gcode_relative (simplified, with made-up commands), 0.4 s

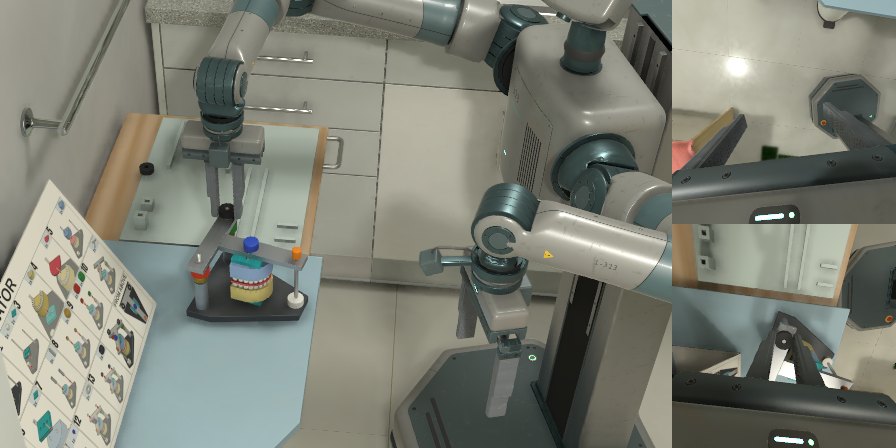R 638 -29 140, 0 0 -100, -96 29 0, 28. L 355 487 254, 0 0 -100, 0 -100 0, 128. Base. Camera 758 1380 1319, -16 -74 -65, -98 19 3

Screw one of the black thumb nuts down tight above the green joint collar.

T1 G91 G1 X-0.3 Y0.2 Z-0.1 A-0.5 B0.2 C-47.5 S0.3
